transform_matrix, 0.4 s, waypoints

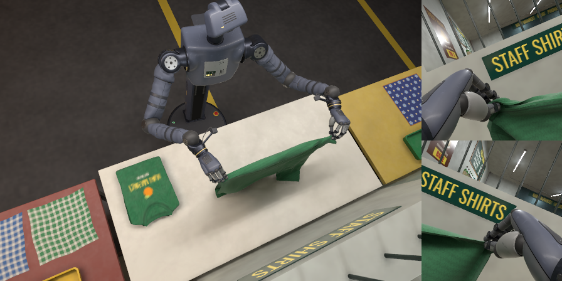R 669 -120 461, 63 41 -66, 70 8 71, 0, tips 15 41 125, 22 51 126, 4 50 124, -12 46 122, -28 49 109. L 611 464 457, 70 -26 -66, -70 -8 -71, 0, tips 16 -36 125, 22 -51 126, 2 -49 126, -13 -47 122, -27 -49 109. Base. Camera 865 -364 1584, -31 19 -93, 27 96 11
right matrix: -0.351 0.697 0.626 0.669 0.906 0.085 0.415 -0.120 0.236 0.712 -0.661 0.461; gripper: 0.000; thumb: 0.015 0.041 0.125; index: 0.022 0.051 0.126; middle: 0.004 0.050 0.124; ring: -0.012 0.046 0.122; little: -0.028 0.049 0.109
left matrix: -0.132 -0.699 0.702 0.611 -0.963 -0.078 -0.258 0.464 0.235 -0.710 -0.663 0.457; gripper: 0.000; thumb: 0.016 -0.036 0.125; index: 0.022 -0.051 0.126; middle: 0.002 -0.049 0.126; ring: -0.013 -0.047 0.122; little: -0.027 -0.049 0.109
base: 0.000 0.000 0.000

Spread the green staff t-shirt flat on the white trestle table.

right matrix: -0.352 0.699 0.623 0.670 0.906 0.087 0.414 -0.120 0.235 0.710 -0.664 0.460; thumb: 0.020 0.078 0.105; index: 0.018 0.028 0.115; middle: 0.005 0.042 0.120; little: -0.028 0.050 0.109
left matrix: -0.133 -0.702 0.700 0.612 -0.963 -0.077 -0.260 0.464 0.236 -0.708 -0.665 0.456; thumb: 0.019 -0.073 0.106; index: 0.018 -0.028 0.115; middle: 0.005 -0.037 0.119; little: -0.028 -0.049 0.109
